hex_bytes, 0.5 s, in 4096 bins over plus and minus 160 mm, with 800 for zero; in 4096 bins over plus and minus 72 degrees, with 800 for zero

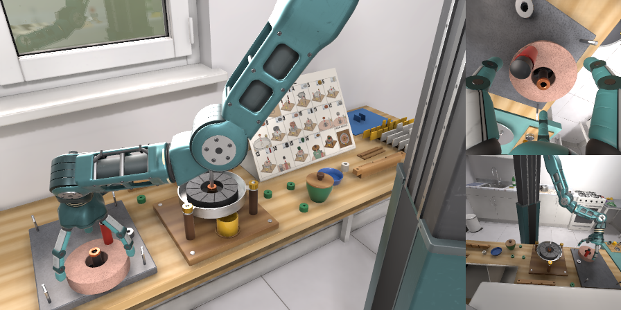R -314 568 588, 0 100 0, 45 0 -89, 145, tips 0 -81 153, 70 40 152, -70 40 153. Base. Camera 633, -1 50 87, 100 2 0

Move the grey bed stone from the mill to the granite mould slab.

91D7C33C37FD80186037780081D8008068037FC81D7F27F8800800800
